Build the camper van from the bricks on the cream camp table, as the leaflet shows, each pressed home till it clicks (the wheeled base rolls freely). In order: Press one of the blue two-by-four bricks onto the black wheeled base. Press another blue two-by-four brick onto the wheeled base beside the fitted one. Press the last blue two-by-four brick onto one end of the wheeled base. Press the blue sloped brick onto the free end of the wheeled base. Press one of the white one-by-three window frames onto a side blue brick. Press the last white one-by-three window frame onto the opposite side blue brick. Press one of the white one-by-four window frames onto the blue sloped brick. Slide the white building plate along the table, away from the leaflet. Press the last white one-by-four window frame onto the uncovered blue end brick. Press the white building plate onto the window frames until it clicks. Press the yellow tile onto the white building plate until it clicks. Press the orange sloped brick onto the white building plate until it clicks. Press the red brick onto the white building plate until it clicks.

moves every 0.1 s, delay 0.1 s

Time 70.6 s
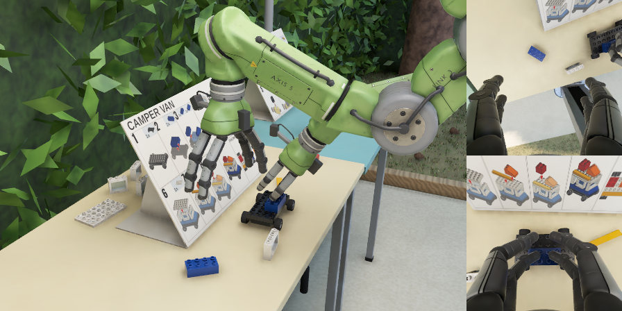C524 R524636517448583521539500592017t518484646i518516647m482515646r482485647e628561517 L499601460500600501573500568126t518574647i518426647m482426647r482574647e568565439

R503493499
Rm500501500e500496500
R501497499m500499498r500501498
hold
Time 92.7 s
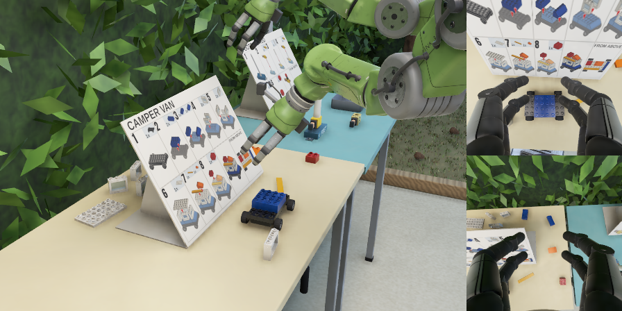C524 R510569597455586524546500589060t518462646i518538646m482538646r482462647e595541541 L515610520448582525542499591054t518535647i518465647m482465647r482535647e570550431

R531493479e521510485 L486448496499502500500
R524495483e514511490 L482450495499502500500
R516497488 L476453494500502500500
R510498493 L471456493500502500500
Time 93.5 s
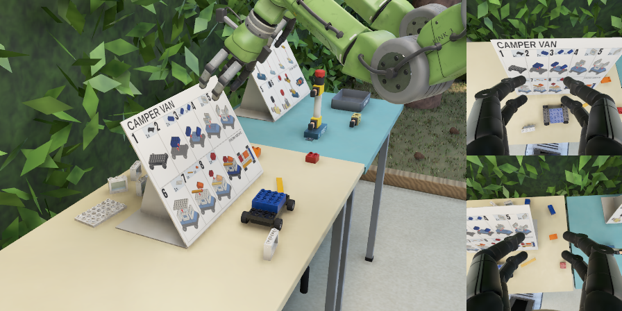C524 R524565588456587523546500589060t518462646i518538646m482538646r482462647e607547533 L492572514451582528549500587059t518538647i518463647m482463647r482538647e569545438

L452481486500502501500
L454481487500502501500
L461484488500502500500
L468487490500502500500
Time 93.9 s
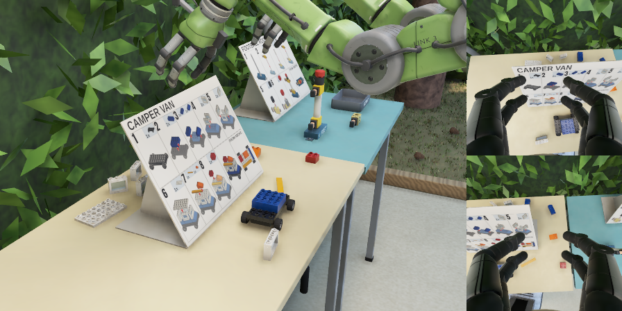C524 R524565588456587523546500589060t518462646i518538646m482538646r482462647e607547533 L471564509452582530553500585059t518538647i518463647m482463647r482538647e559544446

L478491493
L487494496
R502499500 L496497498500500501500
L500498499
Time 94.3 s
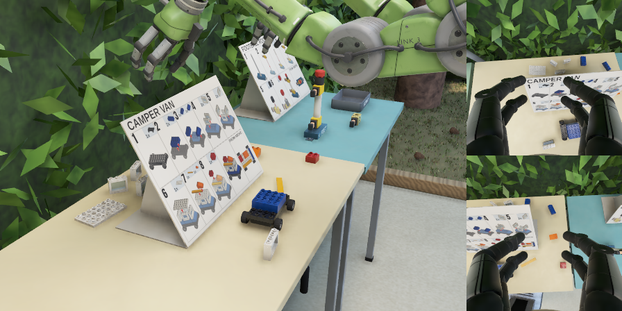C524 R524566587456587523546500589060t518462646i518538646m482538646r482462647e607547533 L462561507452582531554500584059t518538647i518463647m482463647r482538647e552541449

hold
hold
B500500501
B504498508
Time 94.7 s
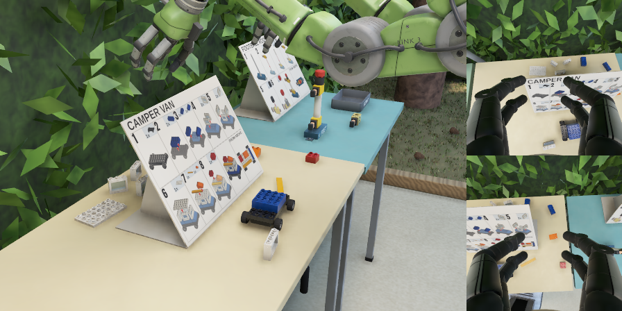C524 R524565588456587523546500589060t518462646i518538646m482538646r482462647e607547533 L462561507452582531554500584059t518538647i518463647m482463647r482538647e551541450

B512495520
B520491535
B527489548
B533487559
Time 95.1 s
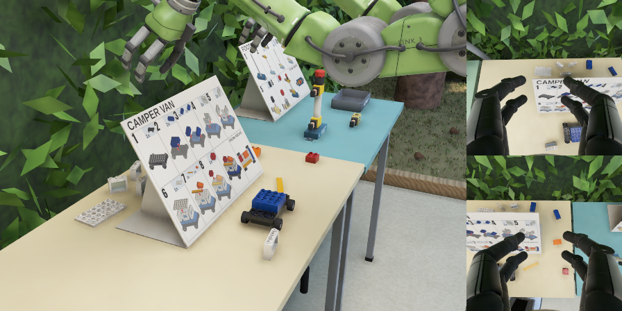C524 R512565585454586520539500592060t518462646i518538646m482538646r482462647e600547537 L457560500449582527547500588059t518538647i518463647m482463647r482538647e550541450

B538485566
B541484571
B541484572
B540485570
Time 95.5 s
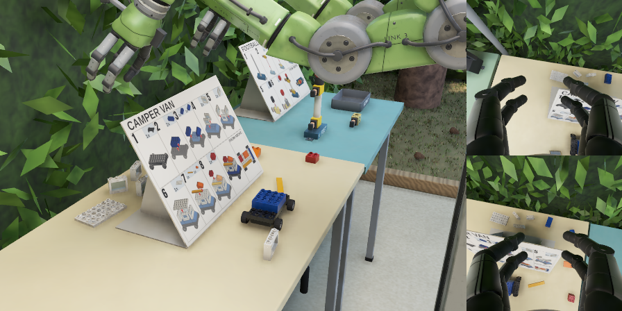C524 R479566578451587510520500598060t518462646i518538646m482538646r482462647e578547547 L442561484445582516528500596059t518538647i518463647m482463647r482538647e545541453

B537486565
B532487557
B525489546
B519492534
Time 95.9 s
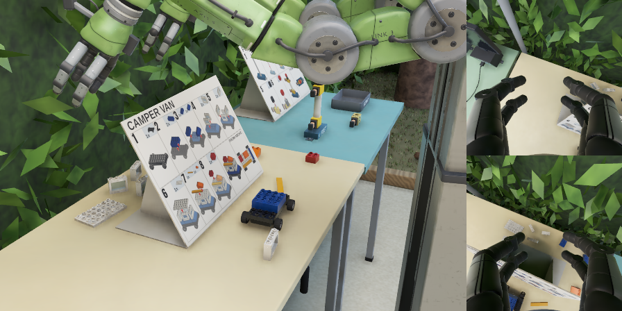C524 R451566565450587501501500600060t518462646i518538646m482538646r482462647e553547553 L433561465443582506510500600059t518538647i518463647m482463647r482538647e540541454

B511496519
hold
hold
hold
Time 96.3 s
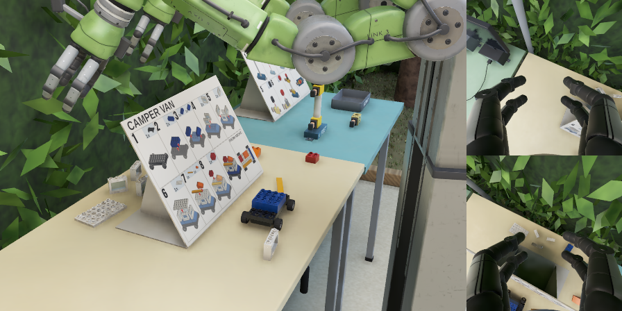C524 R445566560450587498496500600060t518462646i518538646m482538646r482462647e545547553 L431561460443582503505500600059t518538647i518463647m482463647r482538647e538541454

hold
hold
hold
R500502502500502500500t500495500i500505500m500505500r500495500
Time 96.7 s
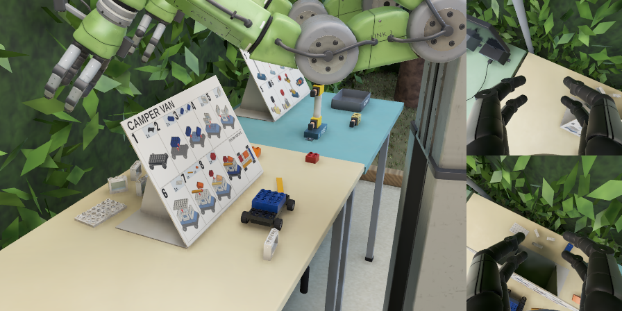C524 R445565560450587498496500600060t518462646i518538646m482538646r482462647e545547553 L432561459443582503505500600059t518538647i518463647m482463647r482538647e538541454

R502503504500505499500t500492500i500508500m500509500r500491500
R504507508500509498500t500493500
R504511511500513498500
R504514515500516497500i500502500
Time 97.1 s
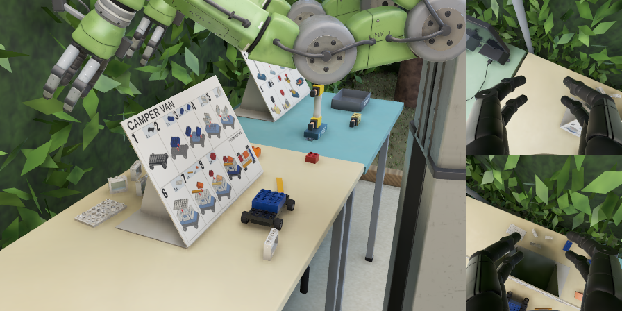C524 R446568563452588503506500600074t518454646i518545646m482545646r482455647e545547553 L431561459443582503505500600059t518538647i518463647m482463647r482538647e538541454

R503516517500517496500
R502518518499518496500
R502517518499519497500
R503517517499518497500
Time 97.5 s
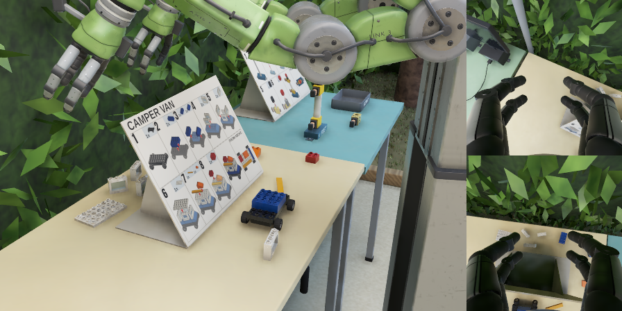C524 R447576571459590514532500595076t518454646i518546646m482546646r482454647e543549554 L431561460443582503505500600059t518538647i518463647m482463647r482538647e538541454

R504516517499518497500
R504516518499518497500
R504517518498518497500
R503518517498518497500
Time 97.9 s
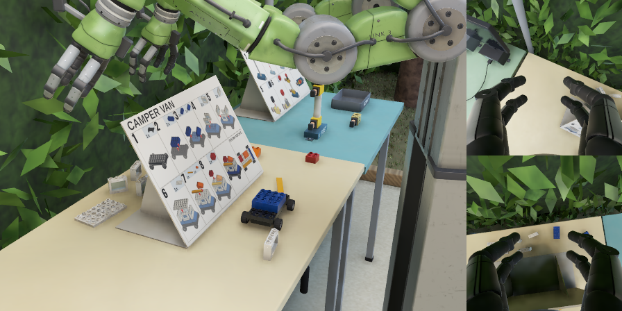C524 R448583579469592522557500582076t518454646i518546646m482546646r482454647e541550555 L432561459443582503505500600059t518538647i518463647m482463647r482538647e538541454

R502518517498518497500
R502519516498519497500
R503520515497519498500
R503520514497518498500
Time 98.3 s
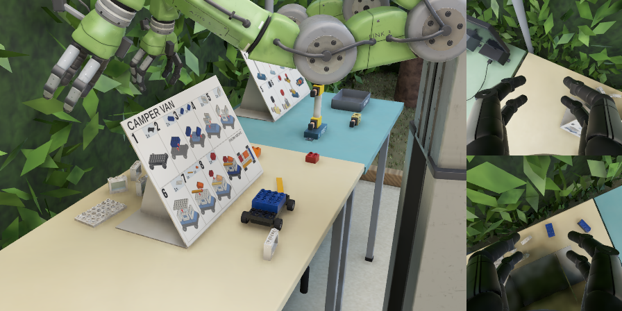C524 R449592586480595525578500563076t518454646i518546646m482546646r482454647e536550557 L431561460443582503505500600059t518538647i518463647m482463647r482538647e538541454

R503521513497518498500
R503522512497518499500
R502522511497518499500
R502522510497518499500
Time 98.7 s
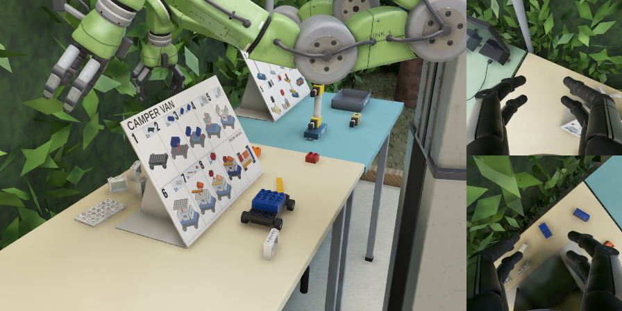C524 R450602592490596525592500539076t518454646i518546646m482546646r482454647e532552559 L431561460443582503505500600059t518538647i518463647m482463647r482538647e538541454

R502523510497518499500
R502524508497518500500
R501524507496518500500
R502524507496518500500
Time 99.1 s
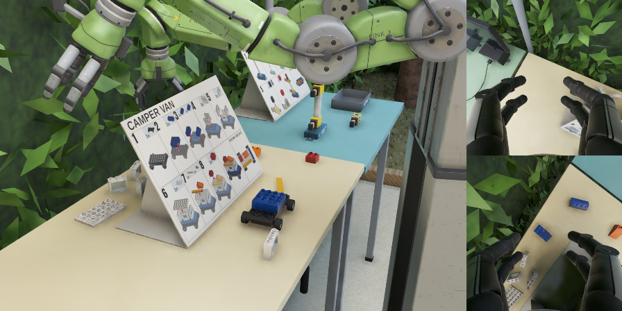C524 R451613596498598522599500512076t518454646i518546646m482546646r482454647e527553562 L431561460443582503505500600059t518538647i518463647m482463647r482538647e538541454

R502523506496518501500
R502524505496518501500
R501524505497518501500
R501525503497518501500
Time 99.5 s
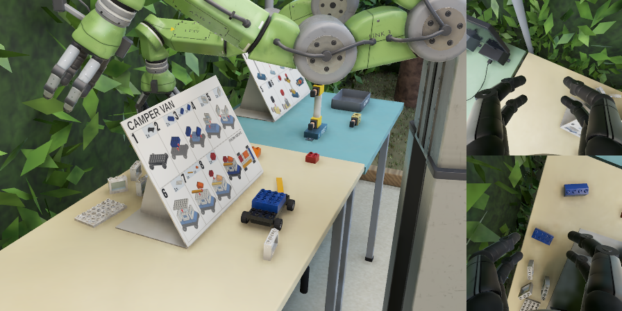C524 R451624598503599515599500485076t518454646i518546646m482546646r482454647e523554565 L431561460443582503505500600059t518538647i518463647m482463647r482538647e538541454

R501525502497518502500
R502524502497517502500
R502522502497516502500
R501519501497514502500
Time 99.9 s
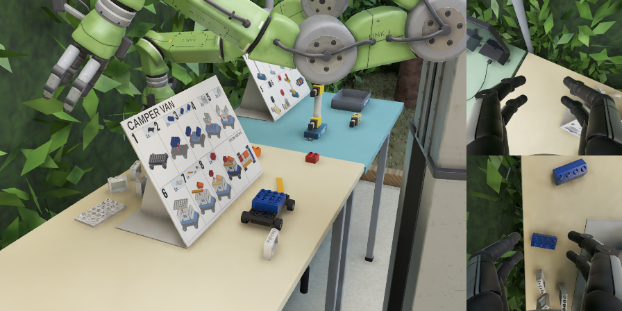C524 R451635599505599510591500459076t518454646i518546646m482546646r482454647e520555568 L431561460443582503505500600059t518538647i518463647m482463647r482538647e538541454

R501516500498512502500
R501512500499508502500
R501509500499504501500
R501504500
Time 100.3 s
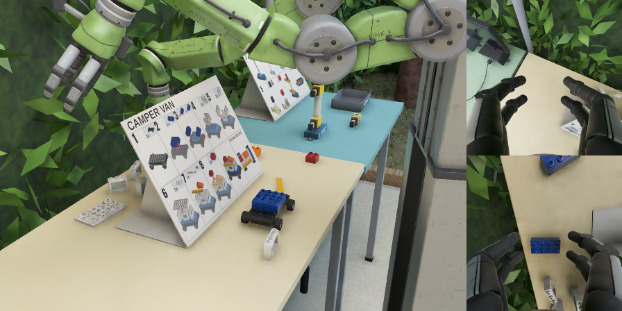C524 R451642599504600506584500445076t518454646i518546646m482546646r482454647e518555570 L431561460443582503505500600059t518538647i518463647m482463647r482538647e538541454

hold
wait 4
R501499499
hold
hold
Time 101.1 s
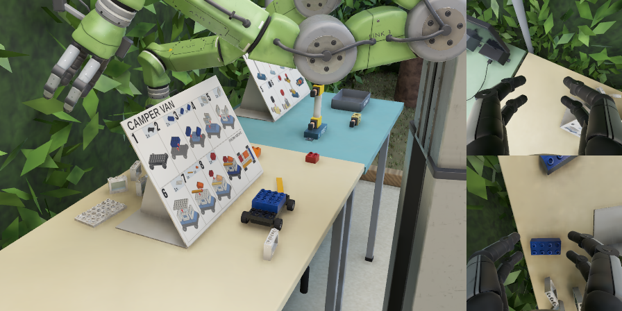C524 R451643599504600506583500445076t518454646i518546646m482546646r482454647e517555570 L431561460443582503505500600059t518538647i518463647m482463647r482538647e538541454

hold
Re498496501
hold
hold
hold
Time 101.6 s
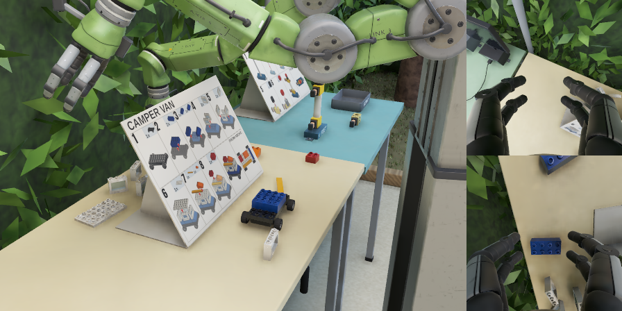C524 R451643599504600506583500445076t518454646i518546646m482546646r482454647e517554570 L431561460443582503505500600059t518538647i518463647m482463647r482538647e538541454

hold
Re492478502
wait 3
R503503498500501500500
R504508498
R503512498500501500500
R501513499
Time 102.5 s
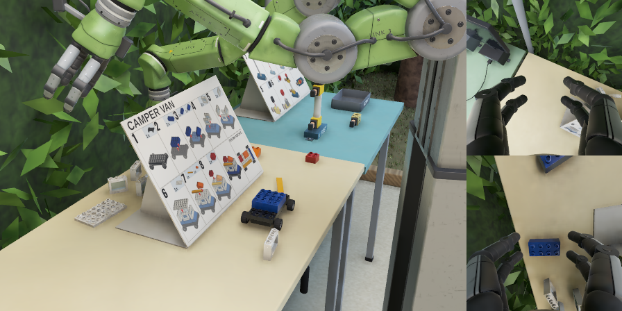C524 R452645599504600506583500444076t518454646i518546646m482546646r482454647e517554570 L431561460443582503505500600059t518538647i518463647m482463647r482538647e538541454

R501511499
R501507500
R502503500
hold
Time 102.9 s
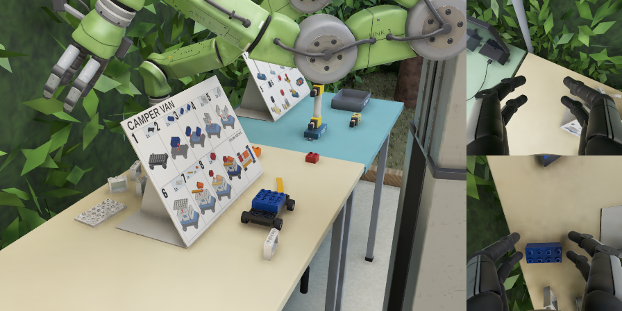C524 R452650599504600505583499444076t518454646i518546646m482546646r482454647e514553571 L431561460443582503505500600059t518538647i518463647m482463647r482538647e538541454

hold
R501499499t500503500i500497500m500497500r500503500
Rt500505500i500495500m500495500r500505500
Rt500505500i500495500m500495500r500505500
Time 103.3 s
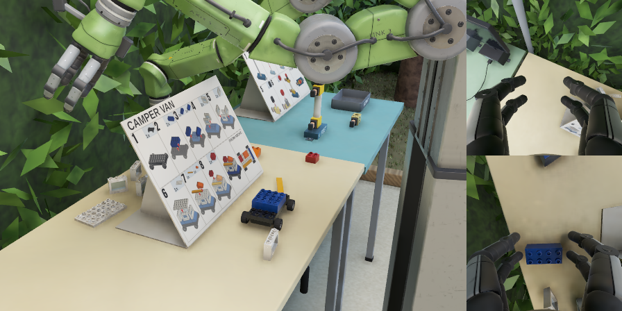C524 R452650599504600506583500444075t518454646i518546646m482546646r482454647e514553571 L432561460443582503505500600059t518538647i518463647m482463647r482538647e538541454

Rt500505500i500495500m500495500r500505500
Rt500505500i500495500m500495500r500505500
Rt500502500
Rt500506499i500491499m500491499r500509499
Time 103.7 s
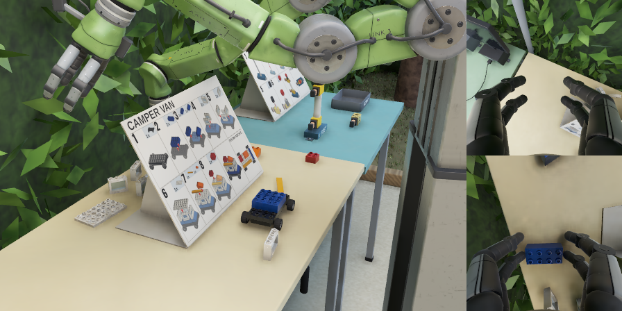C524 R452650599504600506583500444062t518461646i518539646m482540646r482460647e514553571 L431561460443582503505500600059t518538647i518463647m482463647r482538647e538541454

Rt500509499i500487498m500486498r500514498
hold
Rt500496501i500505501m500499500r500501500
hold
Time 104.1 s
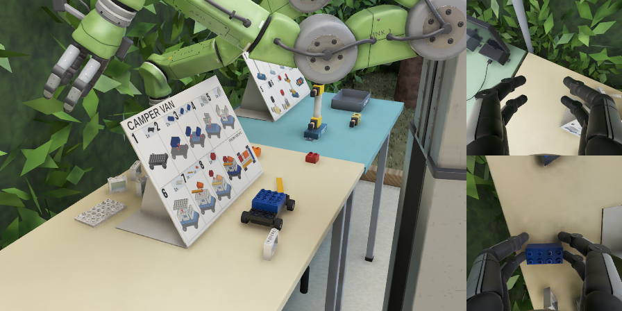C524 R452650599504600506583500444042t518470646i518528645m482537646r482462646e514553571 L431561460443582503505500600059t518538647i518463647m482463647r482538647e538541454

hold
Rr500502500
R502498500r500503500
R501493500i500501500m500497500
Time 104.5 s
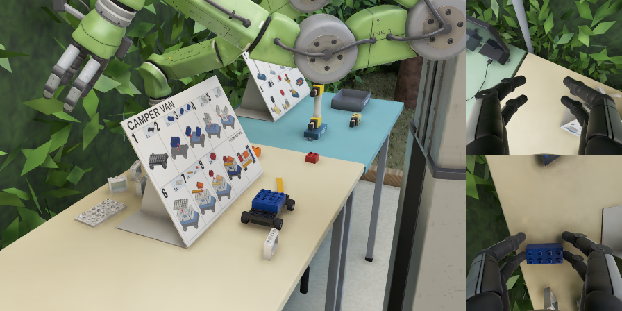C524 R452650599504600506583500444057t518463647i518536646m482539646r482461647e514553571 L431561460443582503505500600059t518538647i518463647m482463647r482538647e538541454

R501488500
R502479499500497500500r500504500
R502471498500492500500m500496500
R501465497500487500500
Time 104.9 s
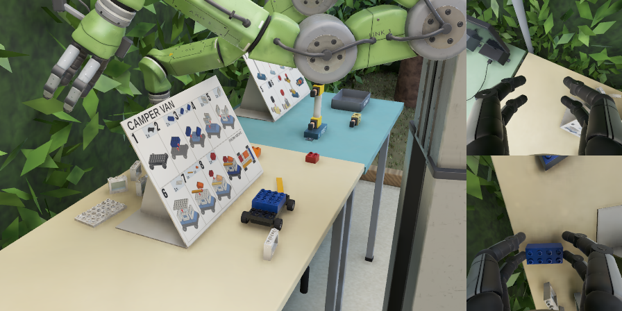C524 R452645599504600506584500445058t518463647i518537646m482539646r482462647e517554570 L431561460443582503505500600059t518538647i518463647m482463647r482538647e538541454

R501462497500484500500
R500459495500482500500m500495500
R500457493500481499500r500505499
R499457491500481499500
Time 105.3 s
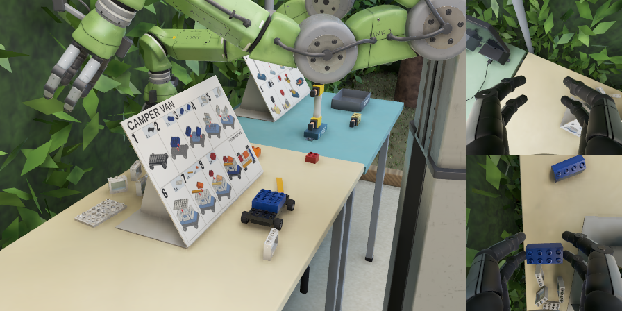C524 R452629598502600507594501465058t518463647i518537646m482538647r482462647e523555568 L432561460443582503505500600059t518538647i518463647m482463647r482538647e538541454

R499458489500481499500m500495500
R499458486500481499500
R499459484500481499500m500494500r500505500
R498460481499481499500
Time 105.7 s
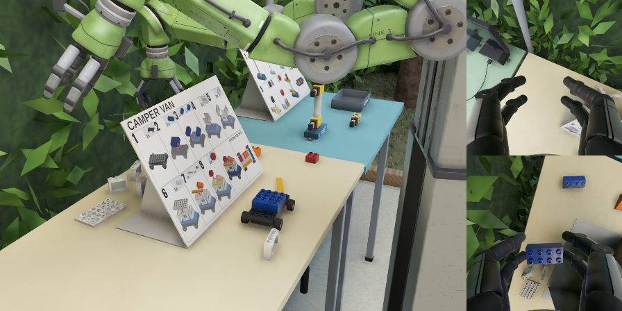C524 R451611593500600507600501493058t518463647i518537646m482538647r482462646e525551565 L431561460443582503505500600059t518538647i518463647m482463647r482538647e538541454

R498462478499480499500r500506500
R499464476500480499500m500494499
R499465473500481499500
R500468470500481499500
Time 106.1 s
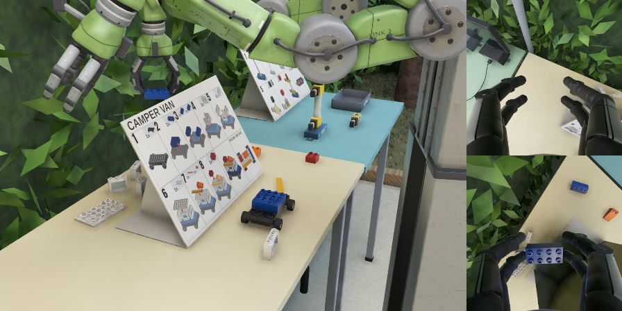C524 R450594584498600507598500522058t518463647i518537646m482538647r482462647e525545562 L431561460443582503505500600059t518538647i518463647m482463647r482538647e538541454

R500470468500481500500m500494499r500507499
R502473466499481500500
R503475465499481499500m500493499
R505479463500481499500r500507499
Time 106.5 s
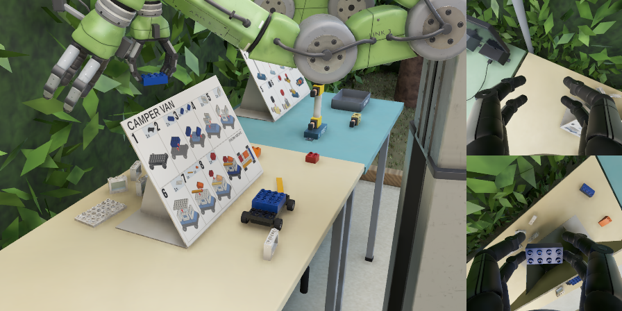C524 R449581571496600506587501549058t518463647i518537646m482538647r482462647e526539557 L431561459443582503505500600059t518538647i518463647m482463647r482538647e538541454

R507480462500481500500
R510484461500481500500r500508499
R512487461500481499500
R515490461499481499500m500493498
